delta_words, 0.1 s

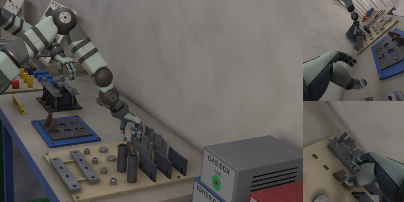R -30 703 1613, 0 100 1, 88 0 48, 27, tips 13 20 105, 20 59 105, 5 59 105, -8 34 55. L -327 625 2034, 26 94 -23, -70 34 63, 50, tips 13 -8 104, 20 -70 105, 5 -71 106, -8 -34 55. Base. Camera 1645, 2 33 94, 100 -7 0

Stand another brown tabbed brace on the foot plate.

R right 1 tipaway 0 close 1t500500500i500500500m500500500r500500500 L right 0t500500500i500500500m500500500r500500499 B500500500
